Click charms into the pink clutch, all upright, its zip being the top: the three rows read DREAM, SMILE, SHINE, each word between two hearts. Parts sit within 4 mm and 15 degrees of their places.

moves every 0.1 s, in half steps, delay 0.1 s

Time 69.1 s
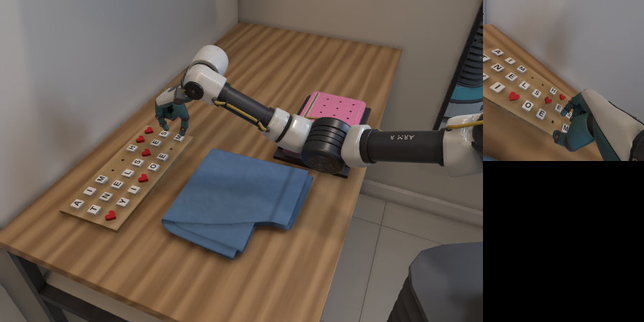C541 R449656456499600500408499539018t515523625i515570625m507544574r490540566l478539559e540635415

B507499506
hold
hold
hold
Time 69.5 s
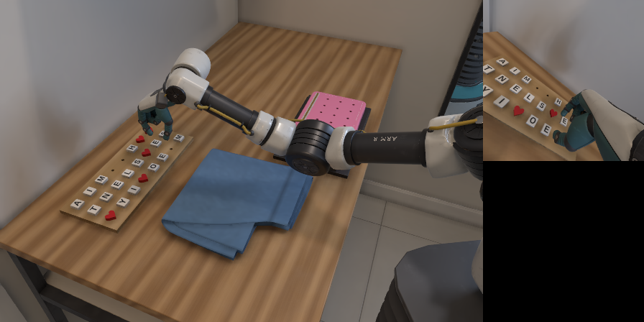C541 R445655453499600501407499537018t515523625i515570625m507544574r490540566l478539559e537635414

hold
hold
hold
hold
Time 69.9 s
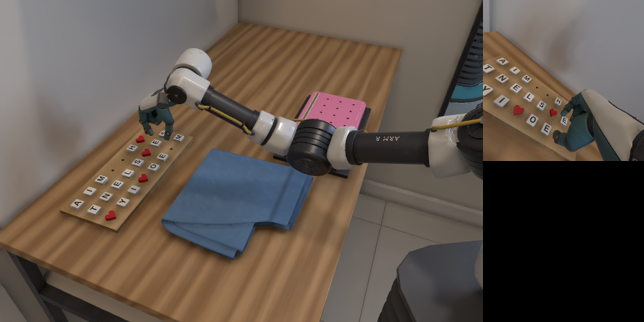C541 R445655454499600500407499537018t515523625i515570625m507544574r490540566l478539559e537635414

hold
hold
hold
R502516497
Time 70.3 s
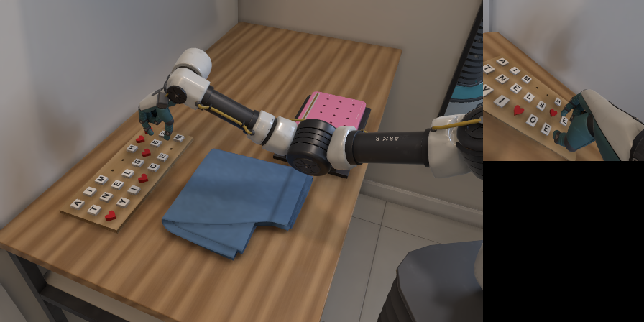C541 R445655454499600500407499537018t515523625i515570625m507544574r490540566l478539559e537635414

R502534497
R504548498
R503546500
R502546497
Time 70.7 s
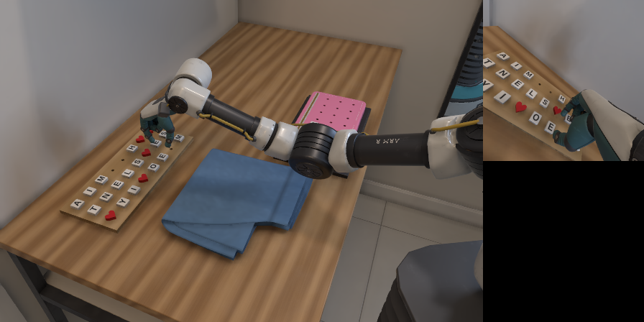C541 R445662454499600500407499537018t515523625i515570625m507544574r490540566l478539559e538637414

R502546497
R502538497
R504528498
R504516498
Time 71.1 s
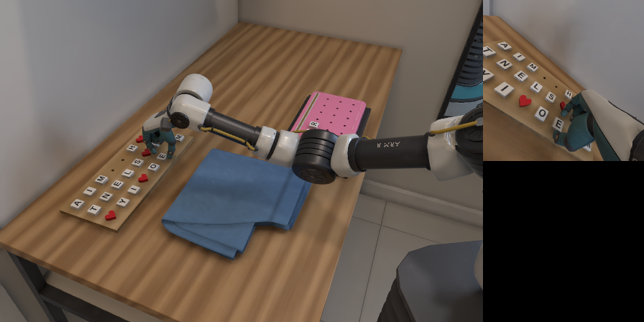C541 R445671453499600500407499537018t515523625i515570625m507544574r490540566l478539559e540640413

hold
R502500497
hold
hold
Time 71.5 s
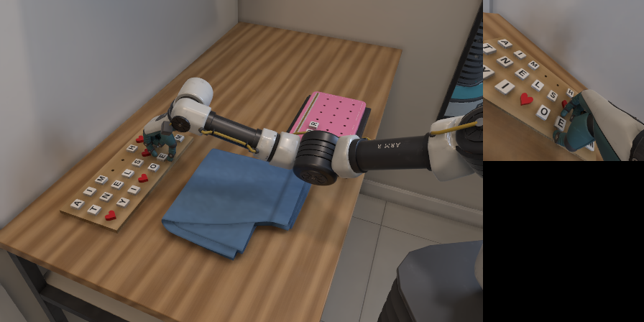C541 R445673453499600501407499537018t515524624i515570625m507544574r490540566l478539559e540641413

R503500500
hold
Rt500505500i500496500
R503498500
hold
R501498498t500506500i500496500
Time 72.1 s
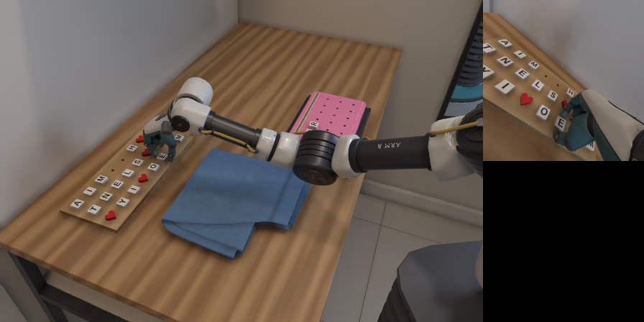C541 R445673453499600500407499537016t515525625i516567625m507544574r490540566l478539559e540641413

Rt500506499i500496500
Rt500506499i500496500
Rt500503499i500499500
R504496498t500507498i500495498m500500499r500500499l500500499
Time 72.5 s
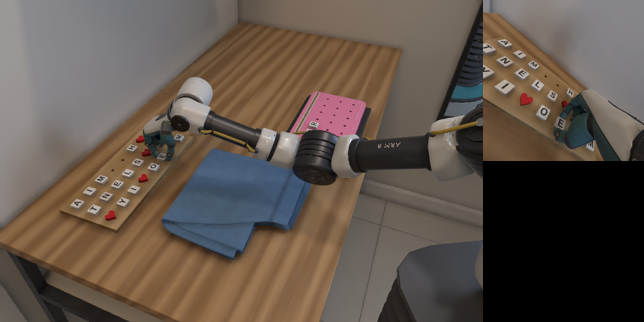C541 R445673453499600500407499537011t515528625i515564626m507544574r490540566l478539559e540641412

R504492498t501509498i501492498m500500497r500500497l501500497
R504484498i501492498
R501470498i501492498m500500497r500500497
R501456498m500500497r500500497l501500498
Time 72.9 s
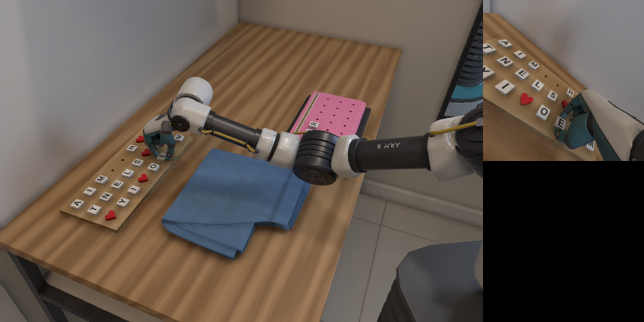C541 R445672453499600500407499537010t515529624i515564625m507544572r490540563l479539557e540641413

R510442500500498500500m500500497l500500498
R523430502500494500500m500500497r500500497l500500498
R540432507500488500500m500500497r500500497l500500498
R555444513500482500500
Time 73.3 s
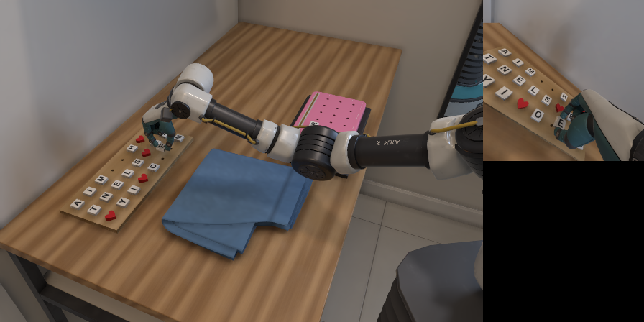C541 R448661454499600501406499535010t515529624i515564625m507544568r491540560l479539554e542638417

R565464516500478500500m500500497r499501498l500501498
R570480516500476500500
R564492515498478499500t500508498m500500497
R550496509498482499500m499501498r500501499l500501499
